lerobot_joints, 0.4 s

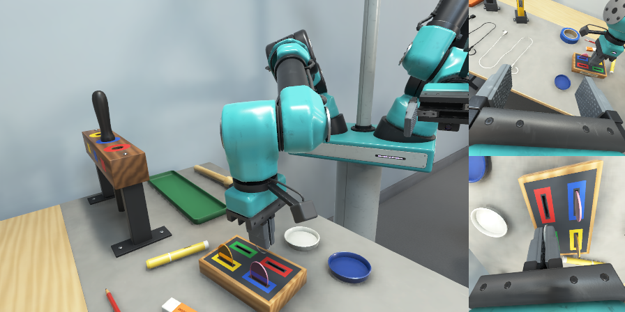R joints -19 78 39 -17 74 127, 806 9 75, -8 2 -100, 98 -18 -8, 2. L joints -6 26 132 12 -47 154, 603 243 236, 93 -7 -36, -8 -100 0, 94. Camera 1177 225 366, -78 -55 -32, -56 83 -7
{"right_j1.pos": -19.2, "right_j2.pos": 78.2, "right_j3.pos": 39.0, "right_j4.pos": -17.0, "right_j5.pos": 74.2, "right_j6.pos": 126.5, "right_grip.pos": 3, "left_j1.pos": -6.1, "left_j2.pos": 25.8, "left_j3.pos": 132.2, "left_j4.pos": 12.0, "left_j5.pos": -47.0, "left_j6.pos": 153.7, "left_grip.pos": 100}

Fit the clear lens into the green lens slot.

{"right_j1.pos": -16.6, "right_j2.pos": 73.4, "right_j3.pos": 48.7, "right_j4.pos": -18.1, "right_j5.pos": 68.8, "right_j6.pos": 125.8, "right_grip.pos": 0, "left_j1.pos": -6.2, "left_j2.pos": 25.8, "left_j3.pos": 132.2, "left_j4.pos": 12.1, "left_j5.pos": -47.0, "left_j6.pos": 153.7, "left_grip.pos": 100}
